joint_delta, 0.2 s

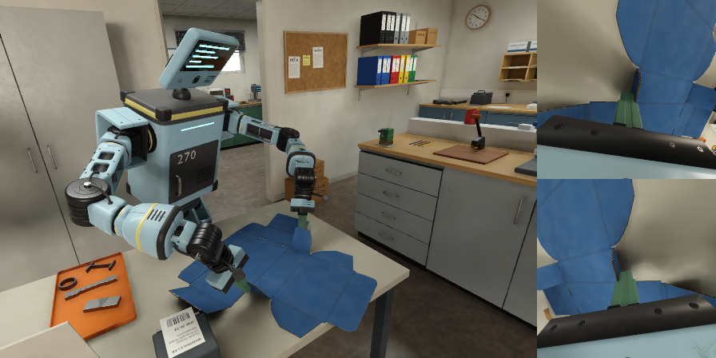R joints 86 51 -87 77 100 -54 21, 566 -295 53, 18 41 -89, -2 -91 -42, 0. L joints 89 22 -92 75 84 -51 52, 572 38 54, 17 -43 -89, -2 -90 43, 0. Torso joints 475. Base. Camera 989 -764 607, -53 77 -35, 83 55 -5

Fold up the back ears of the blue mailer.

R518469482534440505589500 L514438487470470477549500 B500500500
